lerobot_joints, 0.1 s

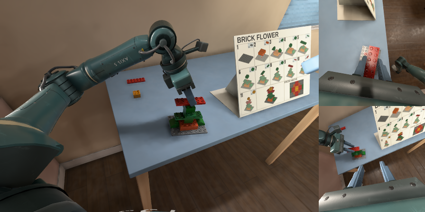R joints 120 45 -80 113 -77 79 35, 427 -88 311, 45 38 -81, 63 -77 -1, 46. L joints 71 44 -54 110 -98 88 4, 482 132 125, 26 -38 -89, -82 -57 0, 31. Torso joints 255. Base. Head 29 40. Camera 104 41 412, 67 36 -65, 48 -88 0
{"right_j1.pos": 120.3, "right_j2.pos": 45.1, "right_j3.pos": -79.5, "right_j4.pos": 113.2, "right_j5.pos": -76.8, "right_j6.pos": 79.3, "right_j7.pos": 35.2, "right_grip.pos": 42, "left_j1.pos": 70.8, "left_j2.pos": 44.5, "left_j3.pos": -54.1, "left_j4.pos": 109.7, "left_j5.pos": -97.8, "left_j6.pos": 88.2, "left_j7.pos": 3.7, "left_grip.pos": 28, "t1.pos": 255.1, "forward.pos": 0.0, "left.pos": 0.0, "turn_left.pos": 0.0, "pan.pos": 28.5, "tilt.pos": 40.4}

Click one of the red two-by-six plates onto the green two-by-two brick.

{"right_j1.pos": 120.3, "right_j2.pos": 45.1, "right_j3.pos": -79.5, "right_j4.pos": 113.2, "right_j5.pos": -76.8, "right_j6.pos": 79.3, "right_j7.pos": 35.2, "right_grip.pos": 42, "left_j1.pos": 70.2, "left_j2.pos": 44.4, "left_j3.pos": -54.4, "left_j4.pos": 109.7, "left_j5.pos": -98.5, "left_j6.pos": 87.5, "left_j7.pos": 3.5, "left_grip.pos": 0, "t1.pos": 255.1, "forward.pos": 0.0, "left.pos": 0.0, "turn_left.pos": 0.0, "pan.pos": 28.5, "tilt.pos": 40.4}
